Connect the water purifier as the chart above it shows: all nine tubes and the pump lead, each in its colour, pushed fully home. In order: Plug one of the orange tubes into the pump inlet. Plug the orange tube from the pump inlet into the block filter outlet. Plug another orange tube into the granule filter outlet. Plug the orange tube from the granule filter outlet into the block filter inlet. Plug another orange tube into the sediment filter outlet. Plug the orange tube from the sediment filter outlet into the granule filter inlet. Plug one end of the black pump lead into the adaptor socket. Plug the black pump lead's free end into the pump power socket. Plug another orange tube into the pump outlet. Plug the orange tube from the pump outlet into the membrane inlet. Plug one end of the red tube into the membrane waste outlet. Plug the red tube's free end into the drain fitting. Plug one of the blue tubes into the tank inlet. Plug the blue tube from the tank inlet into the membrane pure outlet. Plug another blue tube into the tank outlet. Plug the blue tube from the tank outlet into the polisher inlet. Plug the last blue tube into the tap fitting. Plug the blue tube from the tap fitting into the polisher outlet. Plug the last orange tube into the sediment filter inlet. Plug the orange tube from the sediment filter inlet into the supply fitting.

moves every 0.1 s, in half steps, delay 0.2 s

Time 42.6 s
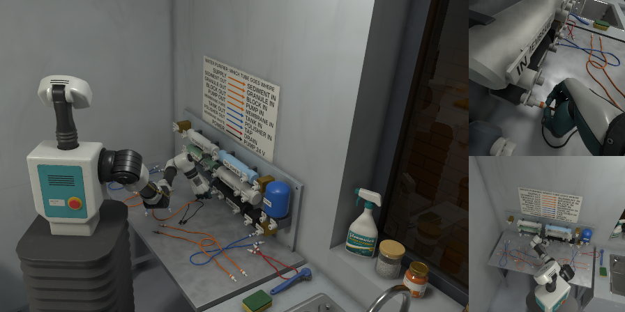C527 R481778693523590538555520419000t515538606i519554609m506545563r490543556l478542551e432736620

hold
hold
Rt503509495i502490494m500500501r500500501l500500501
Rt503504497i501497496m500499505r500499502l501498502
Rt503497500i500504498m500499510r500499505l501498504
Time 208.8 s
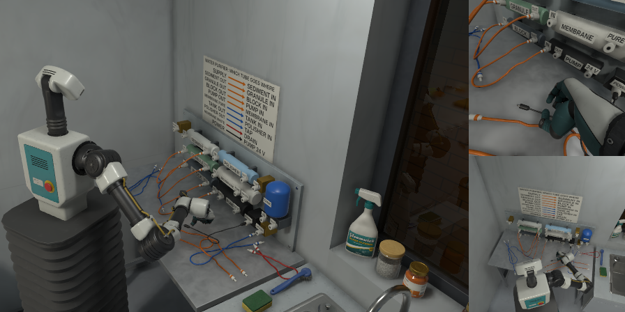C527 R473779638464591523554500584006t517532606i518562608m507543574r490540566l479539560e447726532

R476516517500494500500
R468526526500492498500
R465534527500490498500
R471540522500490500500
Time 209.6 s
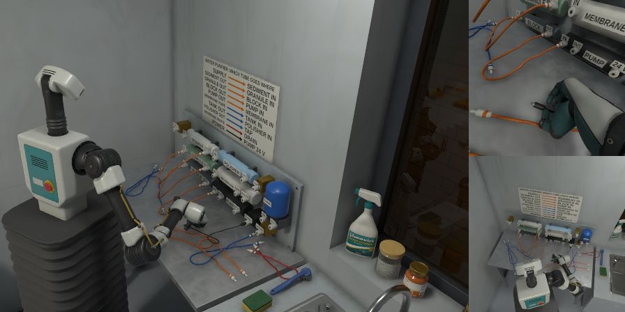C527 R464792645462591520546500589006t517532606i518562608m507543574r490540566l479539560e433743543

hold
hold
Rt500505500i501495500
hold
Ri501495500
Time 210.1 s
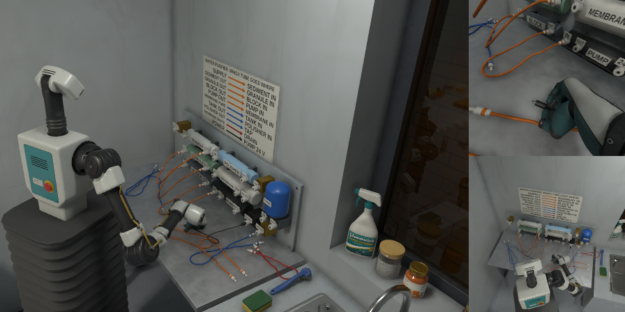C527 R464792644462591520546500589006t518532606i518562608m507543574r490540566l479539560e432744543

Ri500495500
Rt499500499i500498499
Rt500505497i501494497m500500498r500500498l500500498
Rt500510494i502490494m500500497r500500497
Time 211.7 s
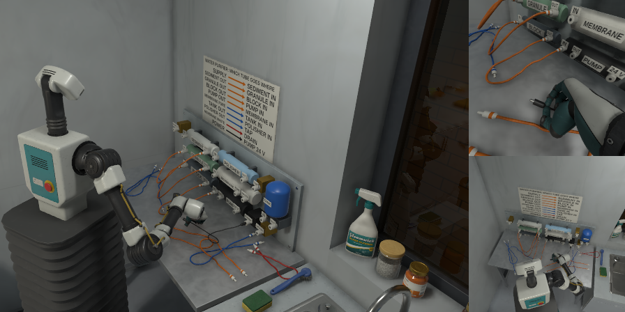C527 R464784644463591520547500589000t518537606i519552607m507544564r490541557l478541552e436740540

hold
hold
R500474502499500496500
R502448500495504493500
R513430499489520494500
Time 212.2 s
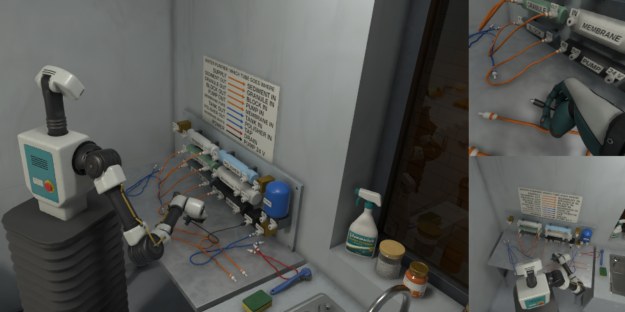C527 R464783644463591520547500588000t518537606i519552607m507545563r490543556l478542551e437739540

R524426495486536497500
R529442496487550503500t501506497i501494497
R529468496490556510500t501507497
R529484496495560513500t501508496i501492496
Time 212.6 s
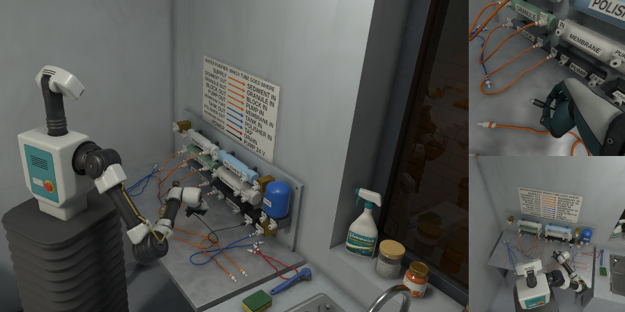C527 R468769643469593519562504578000t518537606i519552607m507545563r490543556l478542551e442735540

R529494498499560514500t501510495i501491495
R529500498500560516500t501511494i502490494
R527504498500560516500
R527506500503560515500t501510495i501491495
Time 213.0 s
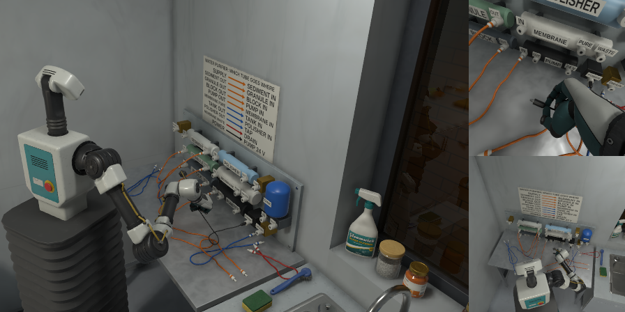C527 R476766643471590532591516539000t518538606i520552608m507545563r490543556l478542551e439740544

R524510501505560513500t501511494i502490494
R526512502505560513500t501510495i502491495
R526512502505560513500t501509496i502492496
R528514504505560513500t501510495i502491495
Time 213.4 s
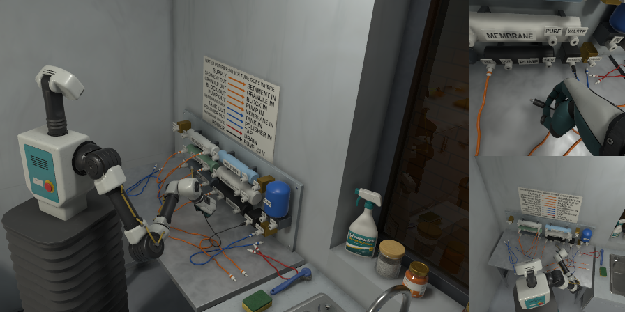C527 R482769643478586546597526498000t517538606i519552608m507545563r490543556l478542551e433746552

R530516504503560513500t501509495i502492495
R531518507504560511500t501508496
R532518511502560511500t501509495
R534520514500560510500t501506497i501495497
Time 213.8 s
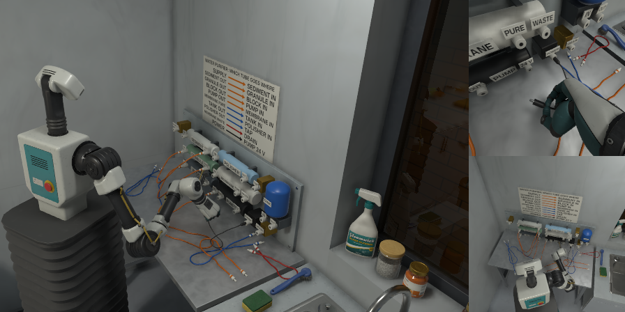C527 R488772644491583555586535462000t517538606i519552608m507545563r490543556l478542551e429750564

R535522516498558510500
R531520517496544507500
R523512515497530503500
R517504514498516502500
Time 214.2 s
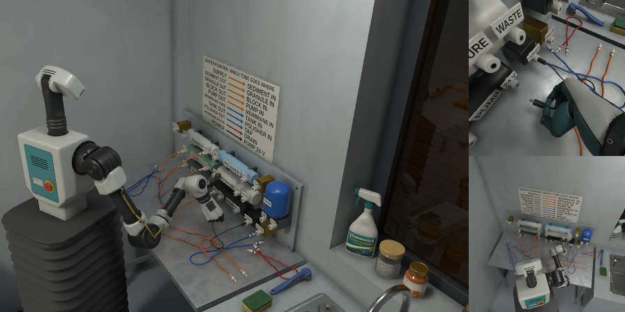C527 R497777647508583555559541430000t517538607i519552608m507545563r490543556l478542551e428750580

R516498512
R510496508
R505498503
hold
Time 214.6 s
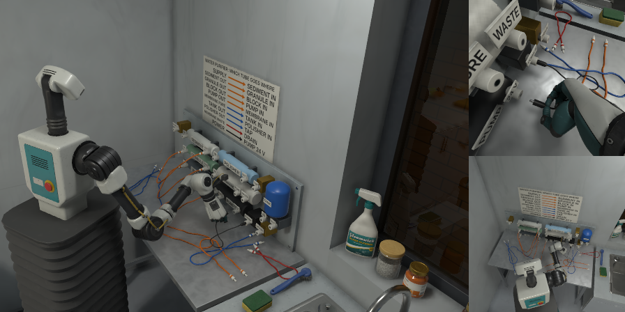C527 R501779650513584553551540424000t517538607i519552608m507545563r490543556l478542551e430749585

hold
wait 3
R496494499
hold
hold
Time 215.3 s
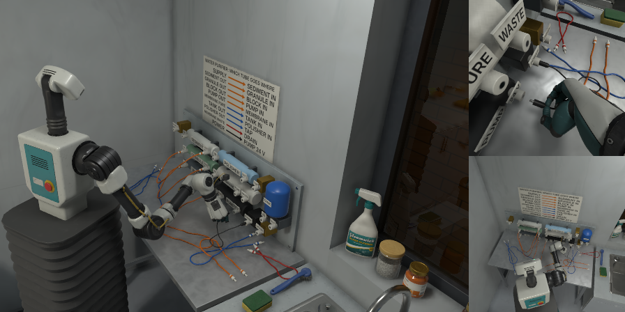C527 R502779650513584553552540424000t517538607i519552608m507545563r490543556l478542551e430749585

hold
R506502501
R514508503
R515504505
R512498509
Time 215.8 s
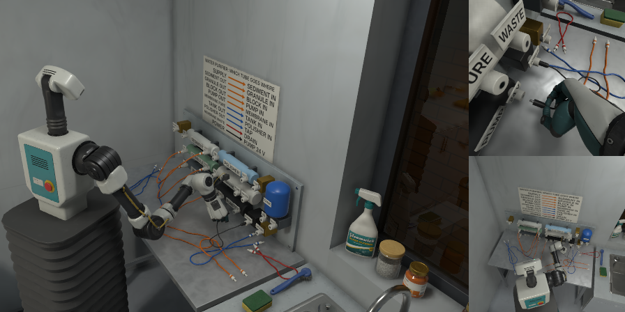C527 R503779650513584553552540424000t517538607i519552608m507545563r490543556l478542551e431748586

R510494508
R508494508
R507494506
R505494505
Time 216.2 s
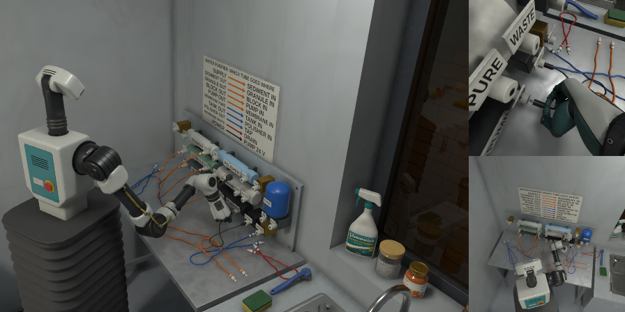C527 R506780652512584553552540424000t517538607i519552608m507545563r490543556l478542551e433747588

Rt501507496i501493496
R503494503t502508496i502492496
Rt502509495i502491495
Rt501510495i501490494
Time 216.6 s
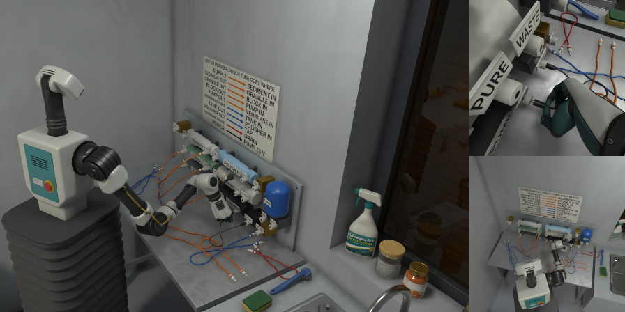C527 R507780652512584553552540424000t517538607i519552608m507545563r490543556l478542551e433747589

Rt501511494i500489493
Rt502512494i502489493
hold
R500492502
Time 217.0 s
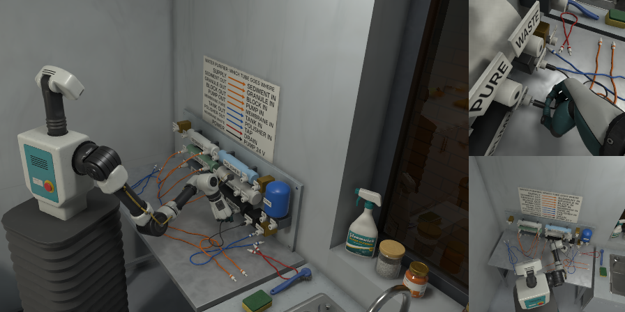C527 R507780652513584553552540424000t517539606i519552608m507545563r490543556l478542551e433747589

R500490502
R500488502
R499486504
R501488504
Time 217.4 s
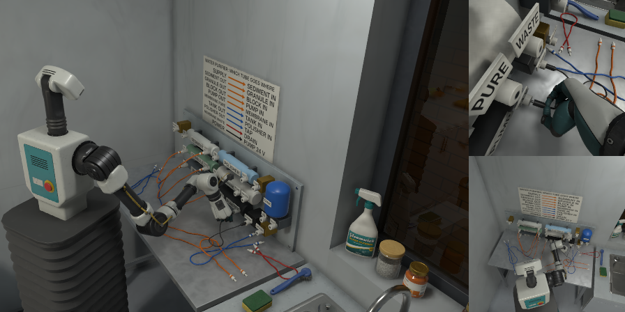C527 R507779652513584553552540424000t517539607i519552608m507545563r490543556l478542551e433747589

R503492503
R505494505
R505496507
R504494511
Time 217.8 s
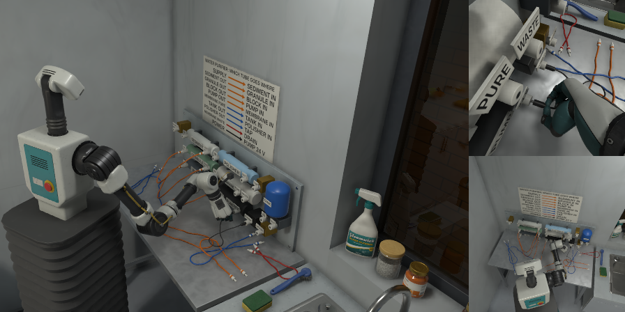C527 R507778652512584553551540424000t517539607i519552608m507545563r490543556l478542551e433746589

R503492513
R507486514
R510484510502500498500
R515486507
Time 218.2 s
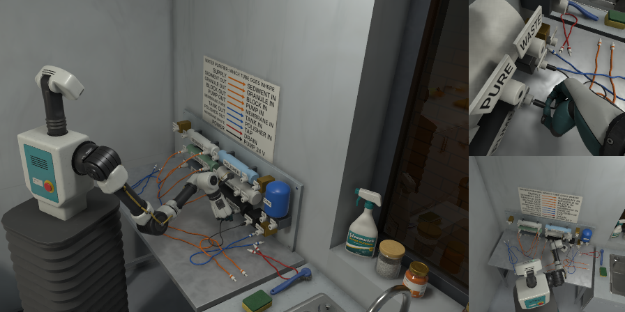C527 R507778653512584553551540424000t517539607i519552608m507545563r490543556l478542551e433746590

R519488508
R520492511
R518496512
R515496516
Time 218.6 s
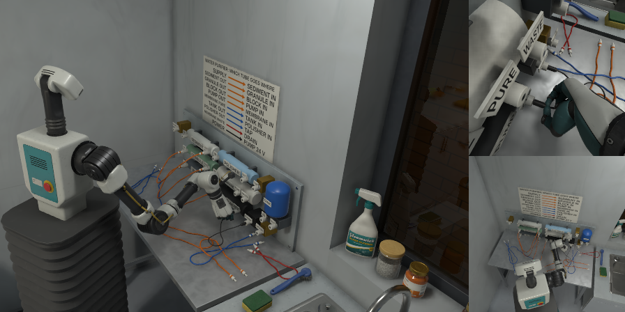C527 R508778653512584553551541424000t516539607i519552608m507545563r490543556l478542551e434745590

R514494519
R512492519
R510490519
R508490510
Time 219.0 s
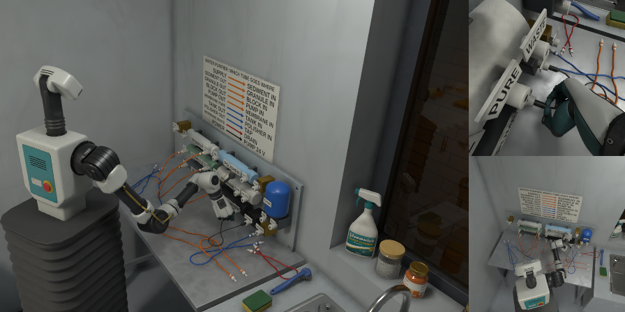C527 R508778654513584553551540424000t515540606i519553608m507545563r490543556l478542551e434745591

R502492502
R500492500
R498492500
R498492500t503511494
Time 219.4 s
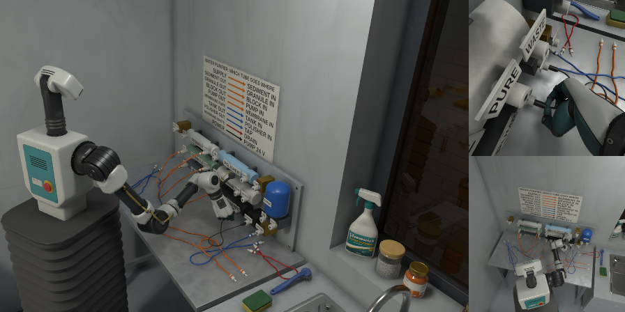C527 R508778653513583554551541424000t516540606i519552608m507545563r490543556l478542551e434746590

hold
R503492503
R507492506
R507492506
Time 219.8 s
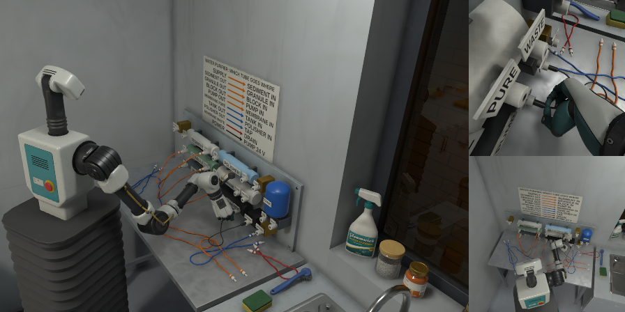C527 R508778653513584554551541424000t516540606i519552608m507545563r490543556l478542551e434746590

hold
hold
Rt503509494i502490493m500500501r500500501l500500501
Rt503503497i501498496m500498503r500500503
Rt502495501i499506499m500499506r500498507l501498504
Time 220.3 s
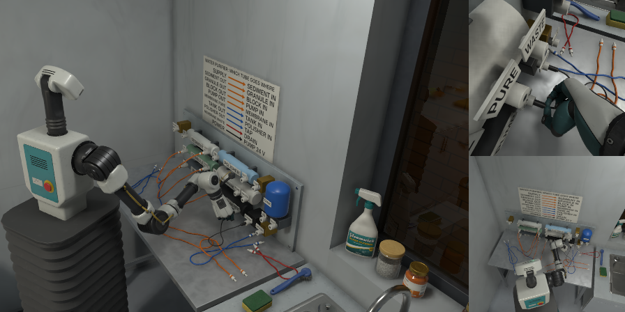C527 R508778653512584553551541424000t516540606i519552608m507545563r490543556l478542551e434746590

Rt502493502i499509500m500498508r500498508l501497507
Rt502493502i498508501m499500505l501498506
Rt501495500i499505500m499500503r500499503
Ri500501500m500501503l500500502
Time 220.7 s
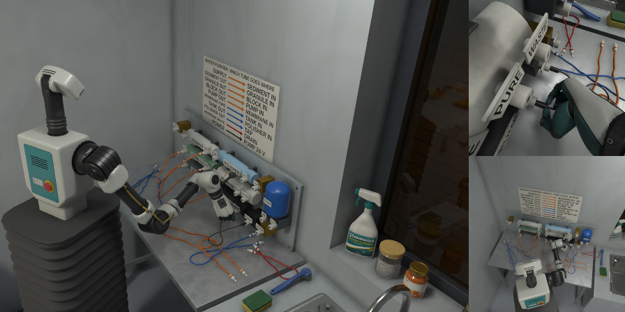C527 R509778654513583554552541425004t517533608i518561608m507542571r490541564l478539558e435745591

Rt500500499r500500501
R490488492500500498500t500502499
R478476479501498494500
R459468462502496490500t500501500l501500500
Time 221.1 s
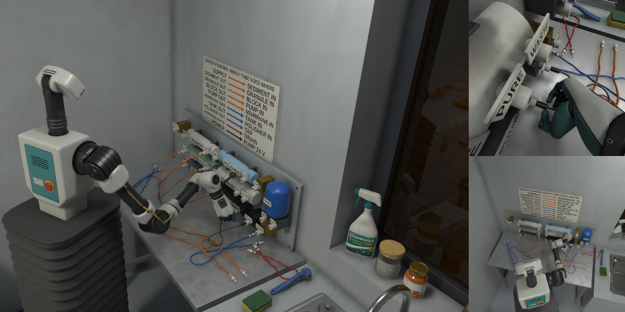C527 R508777653514583554552540425006t518532606i518562608m507543574r490540566l478539560e434746590

R432466446502494492500
R414472442
R411484448500500502500
R421494460499502506500
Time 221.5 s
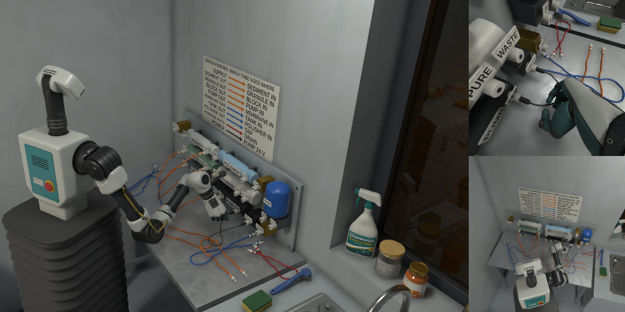C527 R496771643516582555556539427006t518532607i518562608m507543574r490540566l479539560e428751576

R439500472498502508500
R458502485498504508500
R473502492497504505500
R484500497
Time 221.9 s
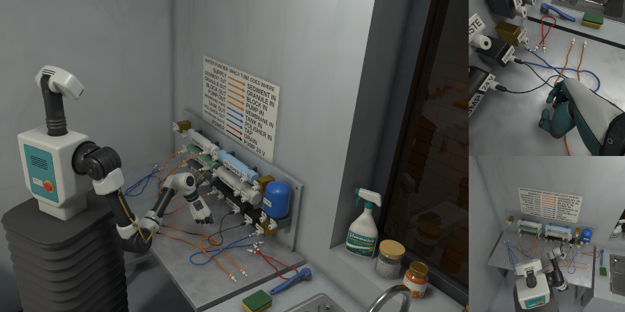C527 R483771636513583554553540425006t518532607i518562608m507543574r490540566l479539560e419754570

hold
hold
hold
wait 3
R500498502
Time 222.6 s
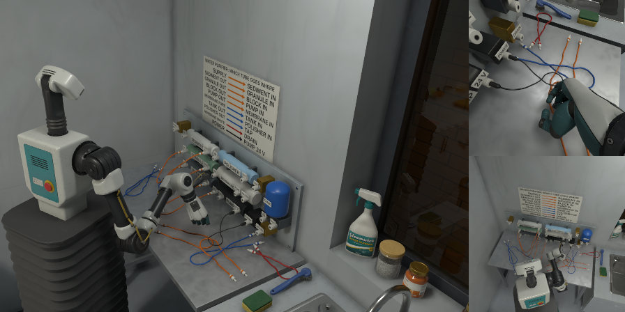C527 R481771636513584553552540424006t518532607i518562608m507543574r490540566l479539560e418754571

hold
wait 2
B500500505
B500500518
B500501536
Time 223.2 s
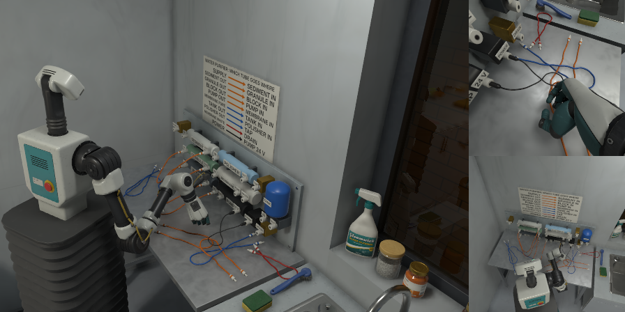C527 R480771637512584553553540425006t518532607i518562608m507543574r490540566l479539560e418754571

B500501551
B500501558
B500501556
B500501547
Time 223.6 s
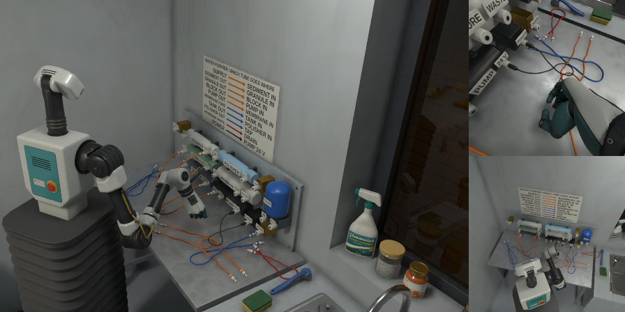C527 R471771656504584555563540434006t518532607i518562608m507543574r490540566l479539560e419754580

B500500531
B500500513
hold
hold
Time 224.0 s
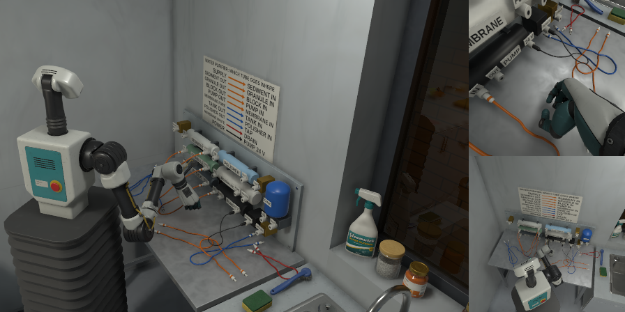C527 R466771665500584555568540439006t518532607i518562608m507543574r490540566l479539560e420754587

hold
hold
R498498498496488499500
R501496494490472498500
R507496487482458498500
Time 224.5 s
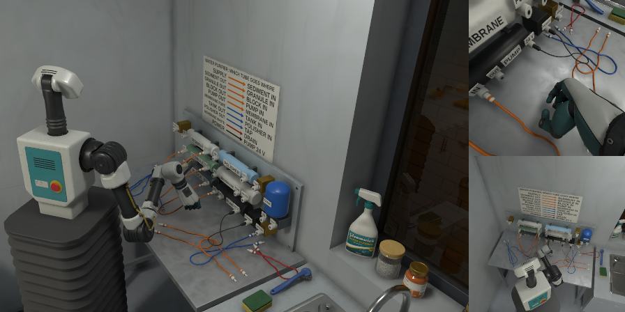C527 R466771665498584554570539441006t518532607i518562608m507543574r490540566l479539560e420754586

R510496482476446497500
R511496476475442494500
R512496472473442494500
R513498470470442496500
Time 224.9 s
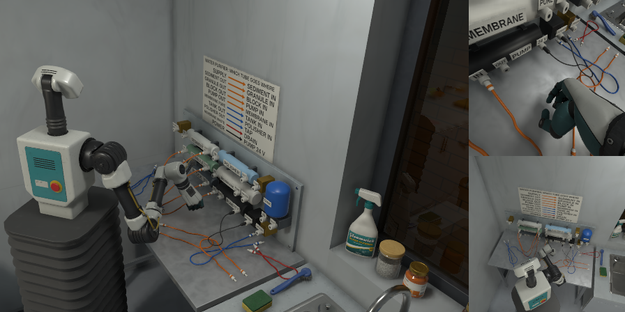C527 R467772661485591539587531461006t518532607i518562608m507543574r490540566l479539560e429751581

R513498468470442496500
R515498468470442498500
R515496467469442499500
R515496467469442499500
